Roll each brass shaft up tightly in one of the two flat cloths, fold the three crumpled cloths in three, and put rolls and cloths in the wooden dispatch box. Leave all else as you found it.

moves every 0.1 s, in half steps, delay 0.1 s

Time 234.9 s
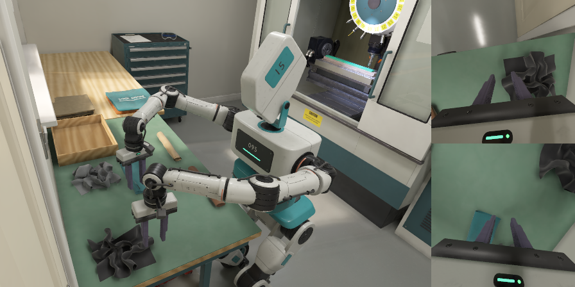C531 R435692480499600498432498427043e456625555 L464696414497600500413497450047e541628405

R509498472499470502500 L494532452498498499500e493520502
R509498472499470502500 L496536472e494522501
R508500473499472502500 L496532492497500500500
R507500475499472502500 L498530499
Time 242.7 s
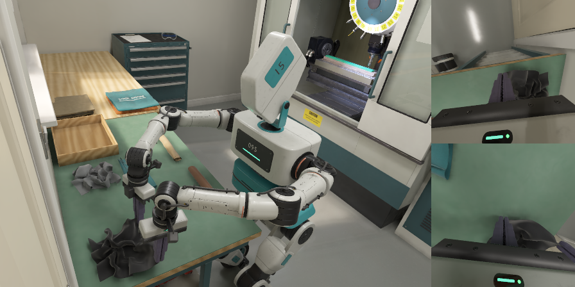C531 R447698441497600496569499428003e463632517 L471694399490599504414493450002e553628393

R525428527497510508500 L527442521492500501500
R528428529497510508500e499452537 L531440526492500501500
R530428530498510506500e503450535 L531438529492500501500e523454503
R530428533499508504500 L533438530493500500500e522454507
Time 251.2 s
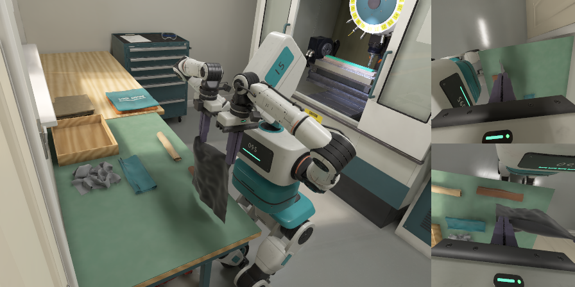C531 R498642493494600497550500413003e474594563 L522634448494600497414493450002e578590402

R491510496 L491508496
R484518491 L484516491
R477524487 L478524486
R472530484 L472532484
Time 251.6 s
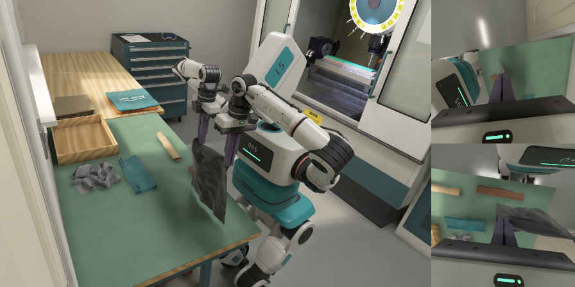C531 R496645492494600497550500413003e473596562 L520636447494600497414493450002e577591401

R469534481 L468536483
R469536481 L469536481
R468536483e488514496 L467536480
R468536483e491512496 L466536482
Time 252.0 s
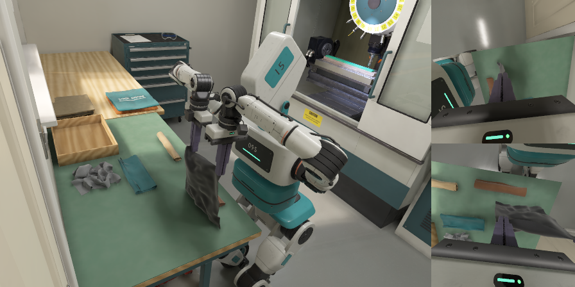C531 R489652489494600497550500413003e469600560 L513644443494600497414493450002e573595399

R469536481 L468536483
R469536481 L469538481e488514496
R469536481 L467538480
R469536481 L468536483
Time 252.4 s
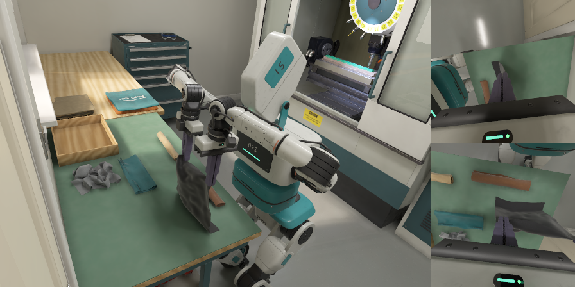C531 R482660485494600497550500413003e467603559 L506653439494600497414493450002e570599398

R469536481 L469536481
R468536483 L467536480
R468536483 L469536481
R469536481 L468536483
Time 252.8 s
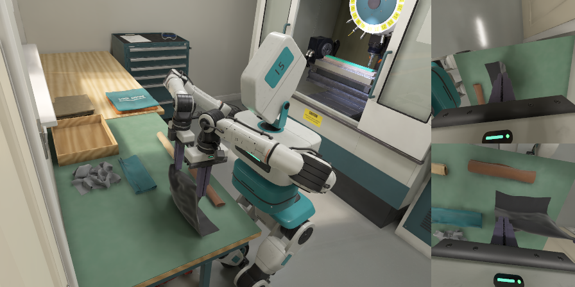C531 R475668481494600497550500413003e464607556 L499661435494600497414494450002e565603397

R471536483 L468536483
R469536481e493510490 L467538480e484514501
R469536481 L467538480
R471534483 L468536483
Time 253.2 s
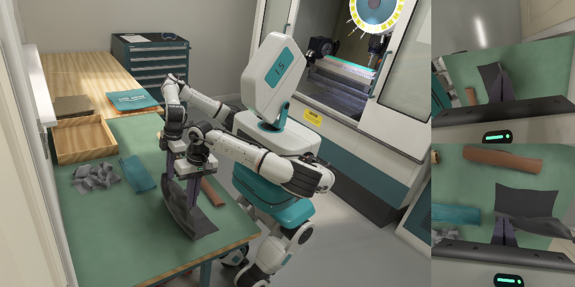C531 R468677476494600497550500414003e462611553 L491669431494600497414493450002e561608397

R469534484 L468536483
R472532484 L471532483
R478526486499500502500 L475526486
R484518491 L483520489
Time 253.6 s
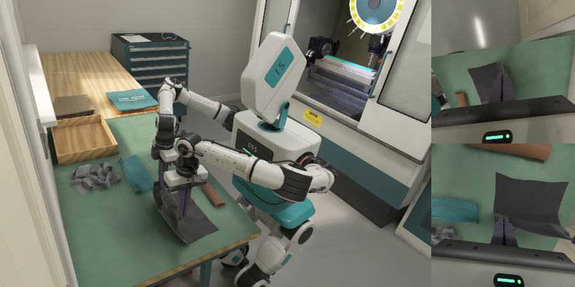C531 R461684473494600497550500414003e460615550 L484677427494600497414494450002e556612397

R491510496 L491512496
R496504499 L497504498
L498500499
R500500500
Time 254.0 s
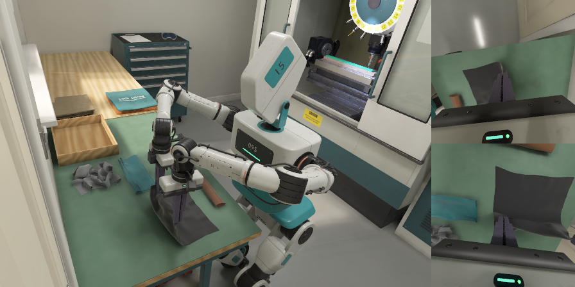C531 R459687471494600497550500414003e459616549 L482680425494600497414493450002e555614397

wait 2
R502504501 L502504501
R503508502 L503510502
R506516505 L506520502
R511524506501500498500 L508530503501500498500
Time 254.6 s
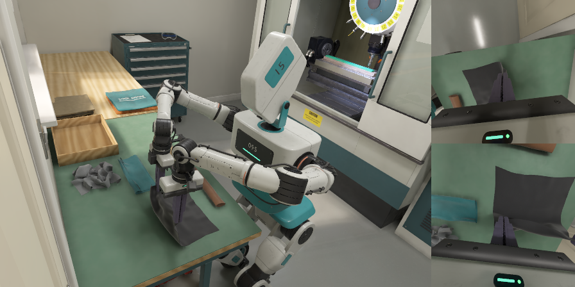C531 R459688472494600497550500413003e459617549 L482681426494600497414493450002e555615397

R511528506 L508538503e499510494
R509530504501500498500 L509540502501500498500e499510494
R509532504501500496500 L506540502501500498500e499514494
R508532503501500496500 L504540501501500498500
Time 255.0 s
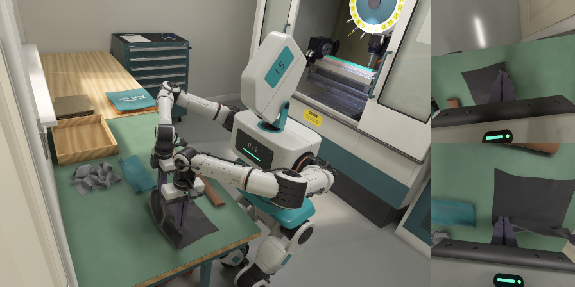C531 R462694473495600497550500414003e458619549 L484689426495600497414494450002e555617396

R505530504502500497500 L504540501502500497500
R505528504502500497500 L506538499
R504524501502500497500 L504534501502500497500
R504522501502500497500 L504528501
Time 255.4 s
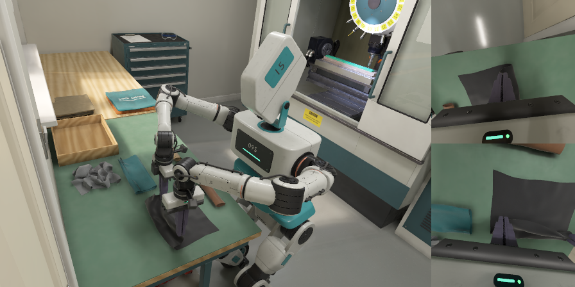C531 R463701474498600499550500414003e457622548 L485698426497600498414496450002e554621394

R503520502e500502497 L504524501502500497500
R503516502 L504524501502500497500
R505512504 L506518502
R506508502 L508512503
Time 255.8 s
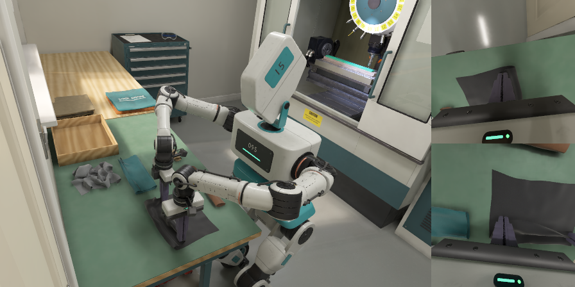C531 R464705474499600500550500414003e457623547 L486704426499600500414499450002e553625394

R504504501 L505506504
R502502501501500498500 L503504502
L502502501500500497500
hold
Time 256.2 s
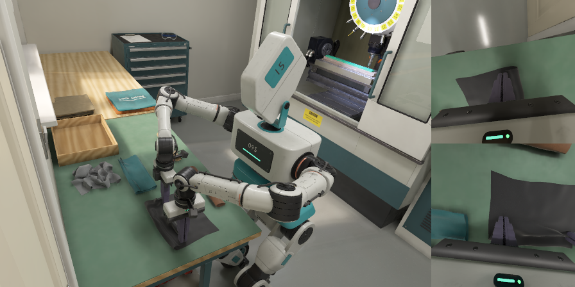C531 R465707474500600500550500414003e457624547 L487705427499600500414499450002e554625393

hold
hold
R500494500500500500510 L503494502500500500511
R500490500500500500522 L506486502500500500521
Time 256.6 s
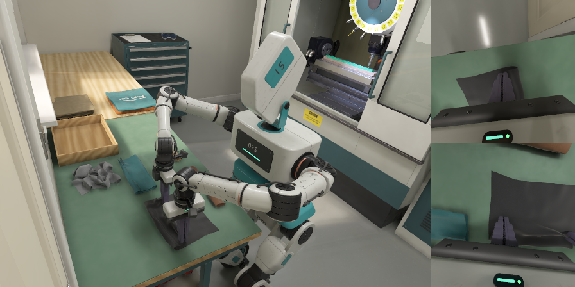C531 R465706475500600501550501414003e457624547 L487705427500600500414500450002e553626394

R496490505 L508488503
R494492511500500500535 L509492504500500500533
R493492512 L511494506e506488499
R493492512500500500522 L512494507500500500519
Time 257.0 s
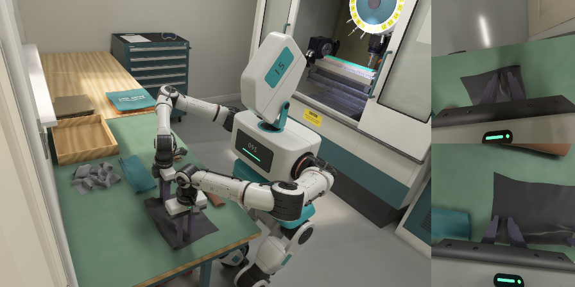C531 R464704476500600500550500414037e457623549 L489703428500600500414500450035e554624393

R493492512 L512496507
R493494512 L511496506
R493494512 L510494507
R493494512 L510494507
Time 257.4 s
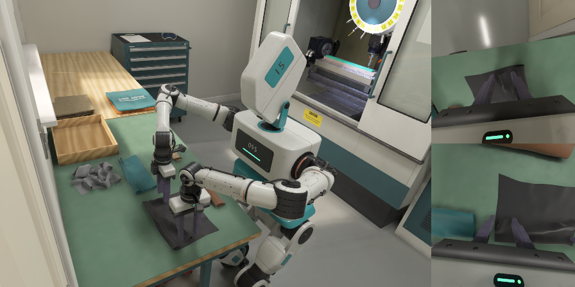C531 R462703479500600500550500414050e457623552 L492702430500600500414500450046e556622393

R495496506
R499498502
hold
hold
R502498501500504500500 L502498501
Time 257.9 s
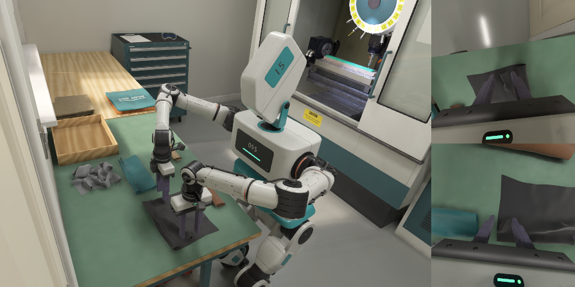C531 R462702480500600500550500414050e457623554 L493701430500600500414500450046e556622392

R504494501500510500500 L504498501
R509488504500516500500 L506494502
R514486508500522500500 L508492503
R517486511500530500500 L511492506
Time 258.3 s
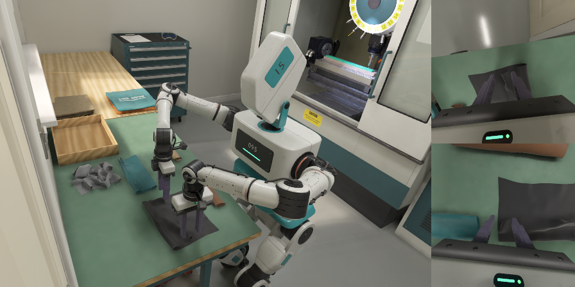C531 R463700481500600500542500409050e457622554 L493700431500600500414500450046e557621392

R519488512500534500500 L512494507
R520492513500534500500e506486512 L514496508
R520498513500534500500e506486509 L516500509
R519500512500534500500 L517500511
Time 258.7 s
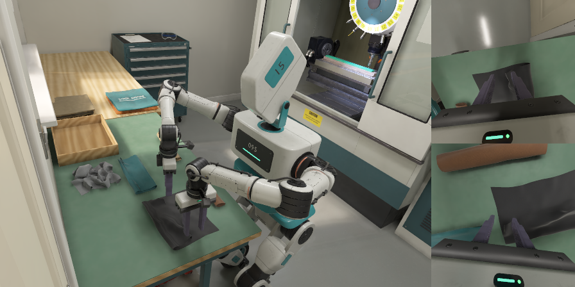C531 R467698483499600500517500401050e458619557 L496699432500600500414500450046e558621392

R519500512500534500500 L517500511
R520502513500534500500 L517500511
R520502513498534499500 L519500512
R520502513498534499500 L520502513499500502500
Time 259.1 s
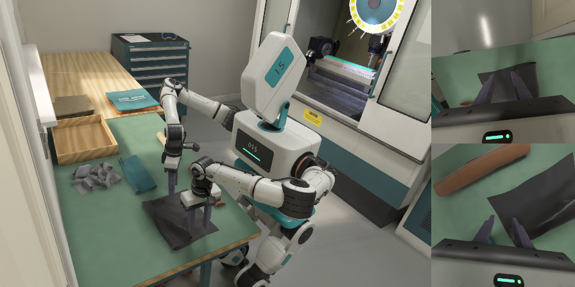C531 R472698486499600500491500400050e459618559 L500699435500600500414500450046e560620391

R519502515500534500500 L520502513e512488497
R517500513500534500500 L522502511
R517500513500536500500e507488508 L523502513
R519502512500534500500e506486509 L522502511
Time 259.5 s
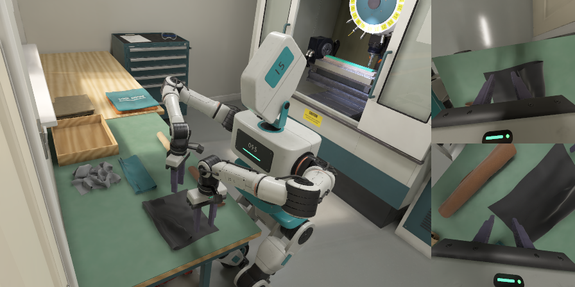C531 R476698489499600499464499407050e460617561 L505700438499600499414499450046e562618390

R519504512500534500497 L522500511
R517504513500534500497 L520502513500500500500
R516506512500534500500 L520506513
R516512512497534500500 L520510513499500502500
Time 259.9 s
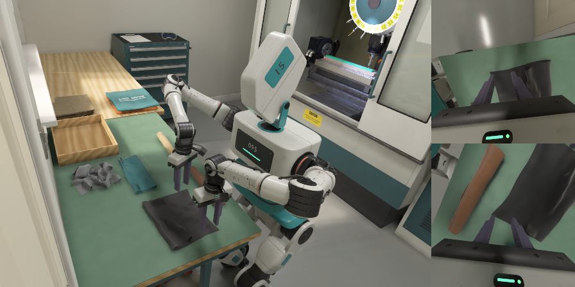C531 R480699492498600499441499420047e461615563 L510700440499600499414498450046e563617390

R516518512497534500500 L519514512
R512520511500530500500 L517516511500498500500
R511518508500526500500 L516516509
R508514506500518500500e500498500 L512512507
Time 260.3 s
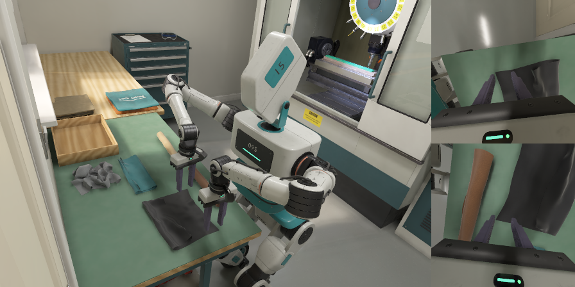C531 R483703494498600499423497437047e461615564 L514703443498600498414497449046e564618389

R505508504498510499500e502496501 L508506503
R502504501498504499500
R499502502500502500500 L500500500
R500500500
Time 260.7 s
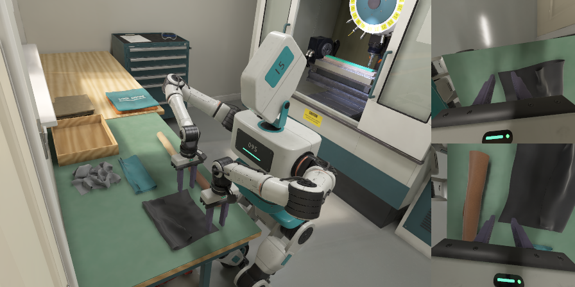C531 R484705495498600498418497443047e461615564 L515705444498600499414497449046e564618389

hold
hold
hold
R500502500500502500500 L500502500
R498504499500504500500 L500504500
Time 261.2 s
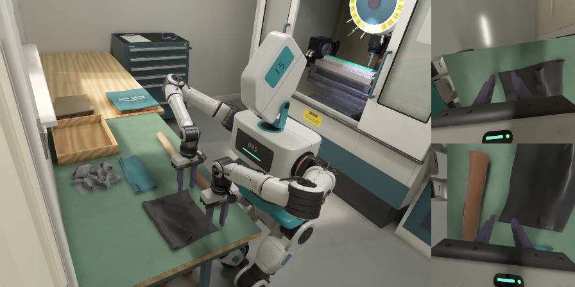C531 R484705495498600498418497443047e461615564 L515705444498600499414497449046e564618389

R497508498500508500500 L498508499
R497512498500510500500 L498510499
R498512499500508500500 L498512499
R498510499500506500500 L500512500
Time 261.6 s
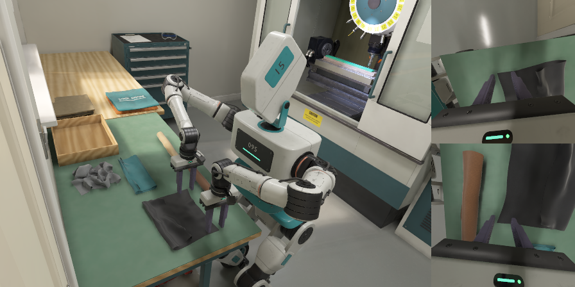C531 R483707495498600499415497448047e461616563 L515706443498600499414497449046e563619389

R498508499500504500500 L500510500
R498506499 L500506500
R500504500 L500504500
hold
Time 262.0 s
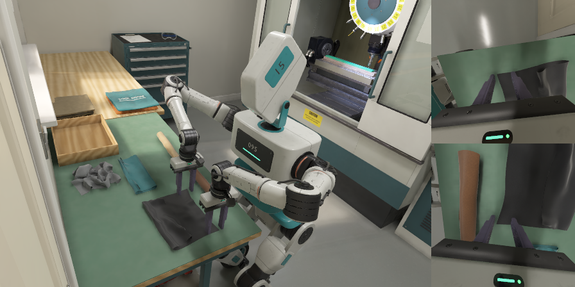C531 R483708495498600499413497450046e460616562 L515708443498600499414497449046e563620389

R500502500
R500502500500500500495 L500502500500500500496
hold
hold
hold
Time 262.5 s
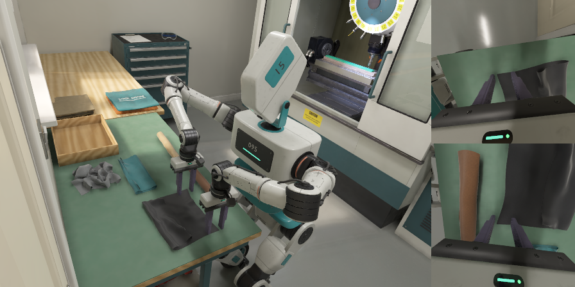C531 R483708495497600499413497450042e460616562 L515708443498600498414497449046e563620389

R500502500500500500495 L500502500500500500495
R498502499 L498502499
R497502498500500500494 L497502498500500500494
R495502496 L495504496
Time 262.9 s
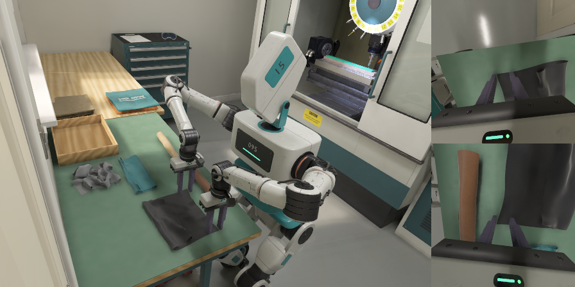C531 R483708494497600498413497450037e460616562 L515708443497600498414497449037e563620389

R495502496500500500496 L497502498500500500495
R494502498 L495502496
R494502498500500500495 L495502496500500500495
R494502495 L494504495
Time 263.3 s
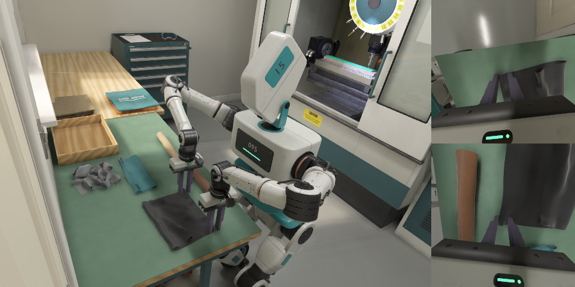C531 R482708494497600498413496450027e460616562 L514708443497600498414496449026e563620389

R495502496499500502496 L495504496499500502495
R492502497 L494504495
R492502497499500502492 L495504496499500502492
R494504495499500502492 L494504495499500502492
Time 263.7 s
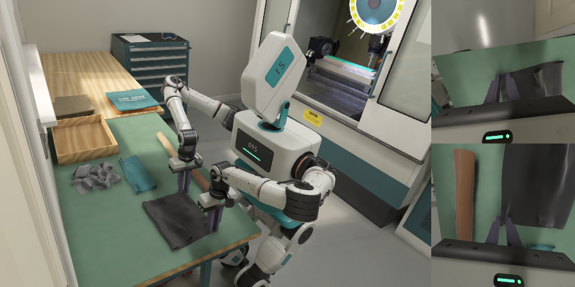C531 R481708493496600498413496450017e460616562 L513708442496600498414495449016e563620389

R495504496499500502495 L495504496500500500495
R492504494 L492504494e502494501
R489504494 L490504493499500502500e500494503
R489504494 L489504494
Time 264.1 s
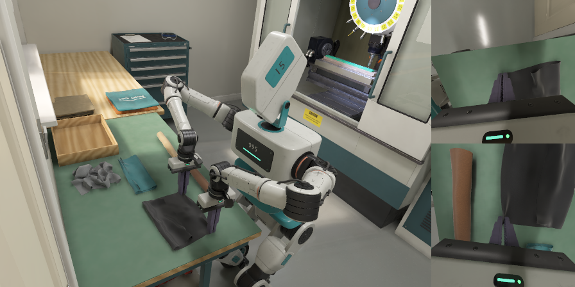C531 R480708493495600497413494450007e460617562 L512708441495600498414495449002e563620389

R491504496 L491504496
hold
hold
hold
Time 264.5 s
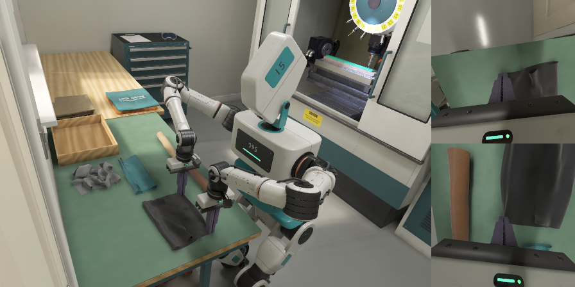C531 R479708492495600497413495450003e460617562 L511708441495600497414494449002e562620389

R497500498 L497500498
R497496498 L495498496500500500500
R497490498501500498500 L497490498501500498500
R497482498502500497500 L498482499502500497500
R495476496504500495500 L497478498504500495500
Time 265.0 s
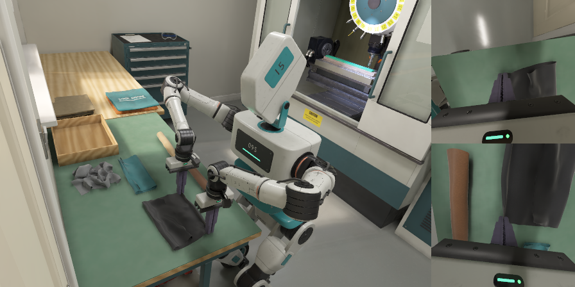C531 R478706492496600498413495450003e460617562 L510706440496600498414495449002e563620389

R492474497504500495500e504488501 L492476497505500494500
R488470493503500492500e504488498 L488472493503500492500
R481468488504500491500 L483470489503502492500
R477472485504500491500 L478474486504502491500
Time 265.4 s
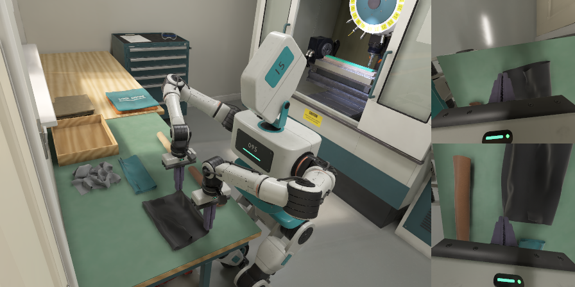C531 R476700490501600500413501450003e461615562 L508700439501600501414501449002e563618389

R472478484506500492500 L475480483504502491500
R469484481506500492500 L471484483506502492500
R467490480504500491500 L469488481506500492500
R466494479504500491500 L469494479504500491500
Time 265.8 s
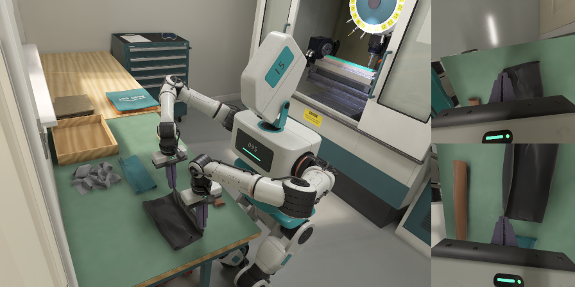C531 R469695486508600505414509450003e460615558 L502696435508600505414509450002e560619391

R466496479505500494500 L469498479503500492500
R466502479505500494500 L467504480503500492500
R466508479503500492500 L467508480503500492500e474512518
R466514479503500492500 L469514481503500492500e475510519
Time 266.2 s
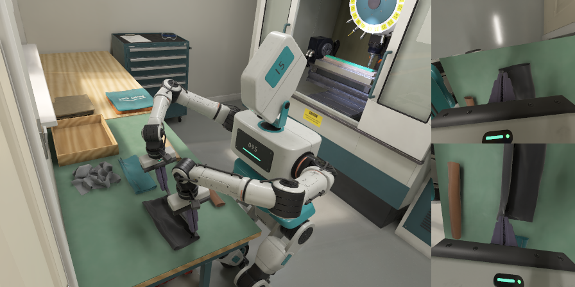C531 R462695482515599508414517451003e459617551 L495696431515599509415517451002e554623394

R467516480504500495500 L472516481504500495500
R475516483504500495500 L477516485502500497500
R481516488502500497500 L483514489501500496500
R484516491502500497500 L484514491501500496500
